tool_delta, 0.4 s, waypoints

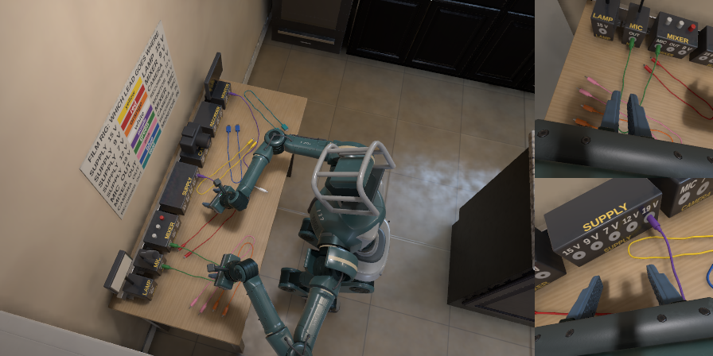R -210 1572 708, -60 70 38, 54 1 84, 65. L -167 1445 360, -59 79 15, 25 0 97, 12. Base. Camera 2429, 2 89 45, 100 -2 0

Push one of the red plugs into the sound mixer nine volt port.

R500500499500500500500 L500500499500500500500 B432497499
